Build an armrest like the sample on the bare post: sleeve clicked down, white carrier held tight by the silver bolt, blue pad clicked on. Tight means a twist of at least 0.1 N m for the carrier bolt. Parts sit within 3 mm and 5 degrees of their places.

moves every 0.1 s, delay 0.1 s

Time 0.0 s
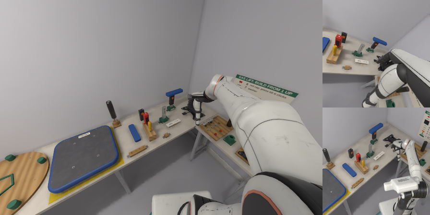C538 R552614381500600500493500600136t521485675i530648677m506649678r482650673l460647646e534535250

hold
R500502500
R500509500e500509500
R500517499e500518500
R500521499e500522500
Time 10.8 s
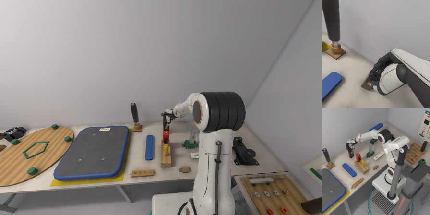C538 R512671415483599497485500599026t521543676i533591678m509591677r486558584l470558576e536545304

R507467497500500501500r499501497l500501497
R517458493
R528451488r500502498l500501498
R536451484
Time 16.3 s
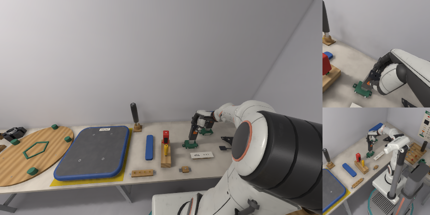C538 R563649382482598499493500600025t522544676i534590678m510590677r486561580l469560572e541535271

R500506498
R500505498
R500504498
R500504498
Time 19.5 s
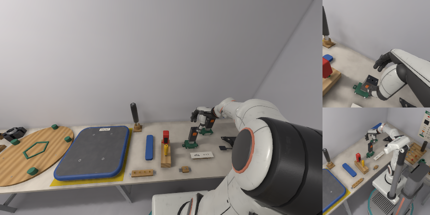C538 R561640383482598498496501600074t521520676i534616678m509615678r486557589l469556581e539535266

R476492509494511499500r500500503l501500502
R474497508494511499500r500500502
R474499508495511499500l501499502
R472502508495512500500
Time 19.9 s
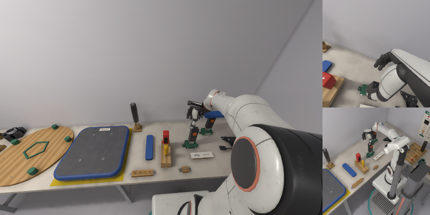C538 R552636385482598492510509599086t521513676i534621678m509620678r486557593l470556583e538535265

R471503508495513500500
R471505508496513499500
R470506508496514498500
R467508507496515498500
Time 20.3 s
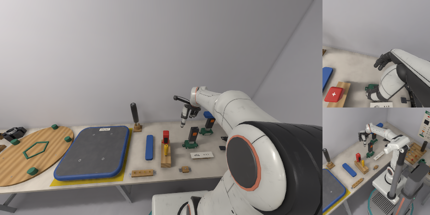C538 R539637389482598488531517594086t521513676i534621678m509620678r486557594l470555585e538535268

R465510507497515498500
R461513506497517497500
R458515506498519496500
R454519505499521495500
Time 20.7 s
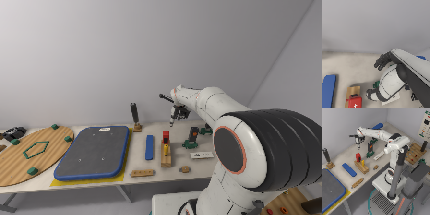C538 R523642392483598487553521582086t521513676i534621678m509620678r486557594l470555585e535535276

R451523503499523494500
R448527500500524493500
R448531497501525493500
R451535495502525493500
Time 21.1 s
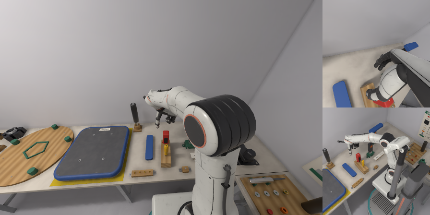C538 R502651394488599491580515559086t521513676i534621678m509620678r486557594l470555585e525540291

R454540493502526493500
R461546492502525494500
R469550492502524496500
R481548493502518498500
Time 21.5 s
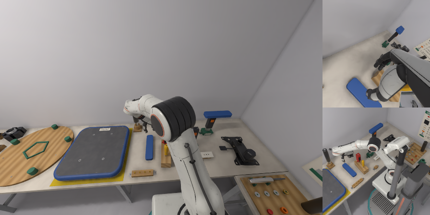C538 R483668392498600498597502525086t521513676i534621678m509620678r486557594l470555585e506553307

R491541496501511500500
R498530497
R501519499499501502500
R502508499
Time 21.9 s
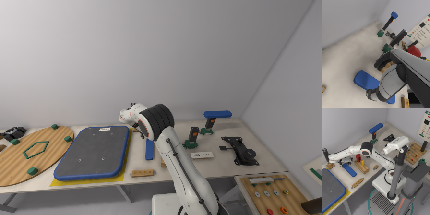C538 R477686391501600500600499505086t521513676i534621678m509620678r486557594l470555585e496565315

R501502500500500501500
R501499499
hold
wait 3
R502498499
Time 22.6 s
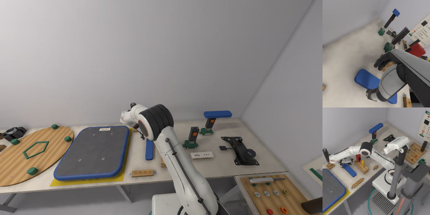C538 R477689391500600500600500505086t521513676i534621678m509620678r486557594l470555585e496566316

hold
hold
hold
R500504501t500506500i500494500m500495500
R499510502
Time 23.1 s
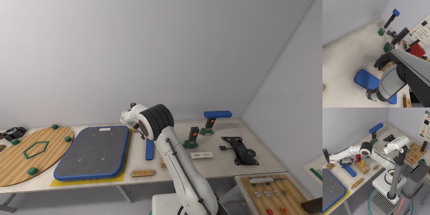C538 R477689391500600500600500505086t521513676i534621678m509620678r486557594l470555585e496566316

R498517502m500495500
R498519502t500504500i500495500m500495500
R499516501t500504500i500495500m500495500
R500512500501501500500t500504500i500495500m500495500
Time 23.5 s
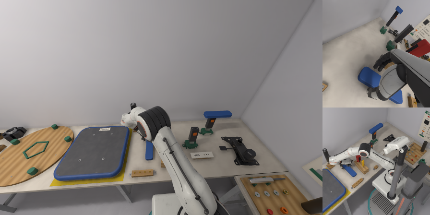C538 R476696392500600500600500505072t521519676i534613678m509613678r486557594l470555585e494570319

R501507499t500504500i500495500m500495500
R501503499t500504500i500496500m500495500
R501500500t500504500i500496500m500495500
Rt500504500i500496500m500495500
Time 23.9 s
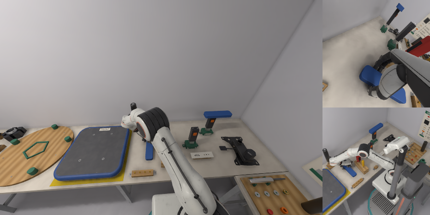C538 R476699392500600500600500505061t522524676i534607678m509607678r486557594l470555585e493573320

Rt500504500i500496500m500495500
Rt500504500i500496500m500495500
Rt500499500i500496500m500501500
Rt500506499i500498500m500498499l500500499
R501498499t501520497i499493499m500491498r500501497l500501497
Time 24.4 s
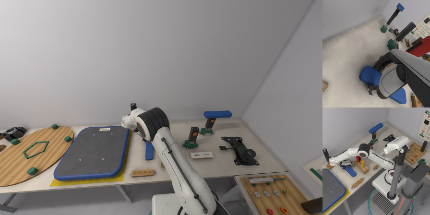C538 R476699392500600500600500505056t521526677i534602678m509603678r486557594l470555585e493573320

R501491499t502533492i498487497m500485495r500500496l501500496
R501481499t503535491i498484496m500484494r500500496l501501496
R501469498500499502500t503535491i498482496m499481494r500500496l501501496
R503459496500498504500r500500496l501501496
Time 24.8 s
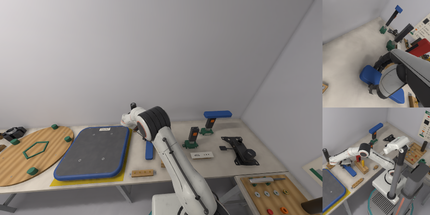C538 R476694392500600501600500505052t522529676i533602678m509603678r486557590l470556580e494571319

R507447494501498508500r500500496
R511439491501497511500m500482494r500501496l500501497
R515436489501496512500r499501496l500501497
R517437489500496513500
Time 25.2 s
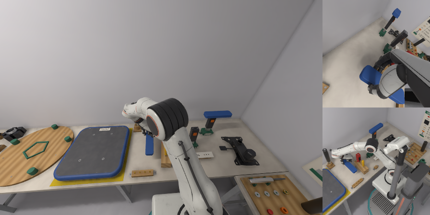C538 R479671389486599503599514509052t522529676i533602678m509602678r486557585l470557576e505555308

R520438490500496515500t502535491r499501497l500501497
R525439490501496516500
R532444489502495516500
R539450489503494516500r500502498l500501499
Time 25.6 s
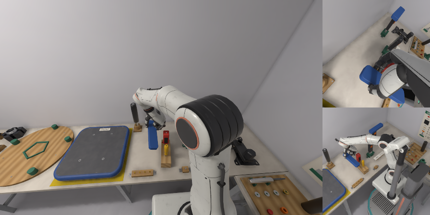C538 R487645385464593503592535516052t521529676i533602678m509602678r486558581l469559573e523540289

R548458488506492516500
R555467487508491516500
R557478487509492513500t503535491r500502499
R558486488509493511500
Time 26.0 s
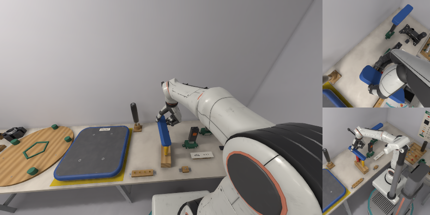C538 R506628380441581506578554532052t521529676i533602678m509602678r486560580l469560572e537535265

R555493489510494509500
R552498490511495507500
R549501489511496506500
R546503489511497505500
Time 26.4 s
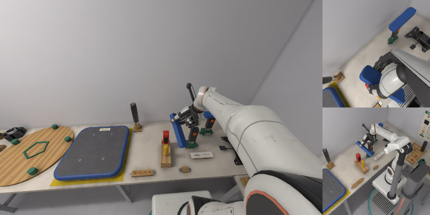C538 R529625376429570512566558548052t521529676i533602678m509602678r486561579l469560572e536535251

R543504490511498503500
R541506490511498503500
R538507491512499503500
R537509491513500502500
